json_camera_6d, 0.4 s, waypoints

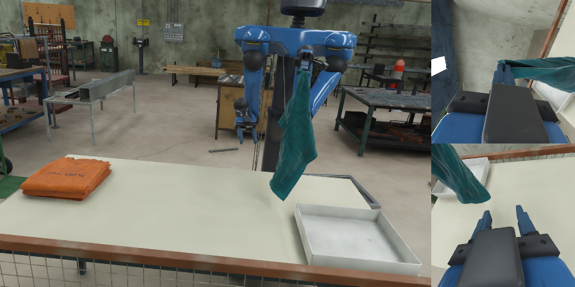R 152 -13 1477, 11 81 -57, -99 1 -17, 55. L 347 -287 1254, -26 54 -80, -4 83 56, 5. Base. Camera 736, 6 -94 -35
{"right": {"position": [0.152, -0.013, 1.477], "rotation": [0.131, -0.583, -0.802, -0.986, 0.009, -0.167], "gripper": 0.055}, "left": {"position": [0.347, -0.287, 1.254], "rotation": [-0.966, -0.174, 0.190, -0.038, 0.826, 0.562], "gripper": 0.005}, "base": [0.000, 0.000, 0.000]}

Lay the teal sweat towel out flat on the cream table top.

{"right": {"position": [0.200, -0.061, 1.451], "rotation": [0.182, -0.871, -0.455, -0.923, 0.008, -0.385], "gripper": 0.051}, "left": {"position": [0.347, -0.287, 1.254], "rotation": [-0.966, -0.174, 0.191, -0.038, 0.827, 0.561], "gripper": 0.007}, "base": [0.000, 0.000, 0.000]}
